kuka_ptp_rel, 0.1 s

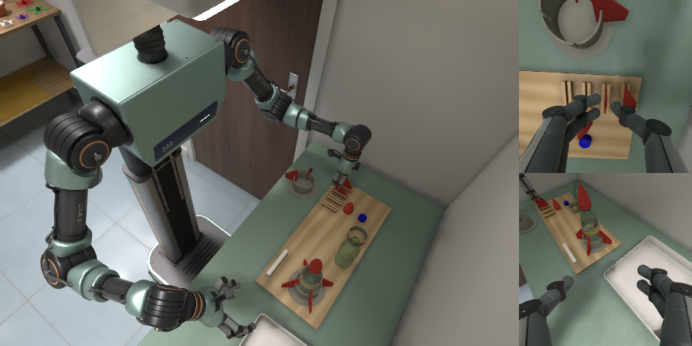R joints -1 32 119 60 -79 54, 480 -212 218, 39 55 -74, 82 -58 0, 90, tips 0 -54 145, 12 53 147, -12 53 147. L joints 10 29 90 29 -100 -91, 468 406 86, 0 0 -100, 1 100 0, 14, tips 0 16 146, 12 -14 146, -12 -15 147. Torso joints 816. Base. Camera 633 -385 1060, -35 51 -79, 80 61 3

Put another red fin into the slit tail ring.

R: GRIP(90.4)
L: PTP_REL {A1 -0.06, A2 -0.29, A3 -0.64, A4 -0.33, A5 0.63, A6 -0.29}
L: GRIP(5.0)
L: SET_thumb({thumb_x 0.0, thumb_y -3.0, thumb_z -0.5})
L: SET_index({index_x 0.0, index_y 2.1, index_z 0.0})
L: SET_middle({middle_x 0.0, middle_y 2.9, middle_z -0.5})
